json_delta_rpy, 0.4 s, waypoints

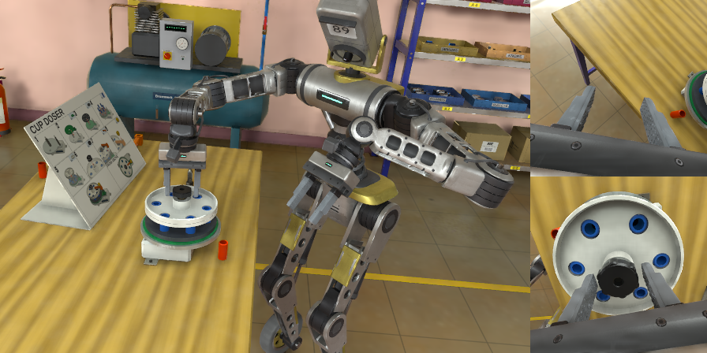R 559 -72 160, 0 0 -100, 81 -59 0, 59. L 479 260 241, 67 -6 -74, -9 -100 0, 60. Base. Camera 1194 853 761, -63 -64 -44, -74 67 9

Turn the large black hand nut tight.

{"right": {"position": {"x": 0.2, "y": -0.1, "z": -0.3}, "rotation": {"roll": 0.0, "pitch": 0.0, "yaw": 1.3}, "grip": 0.50}, "left": {"position": {"x": 0.0, "y": 0.1, "z": 0.0}}, "base": {"forward": -0.2, "left": 0.0, "turn_left": 0.0}}
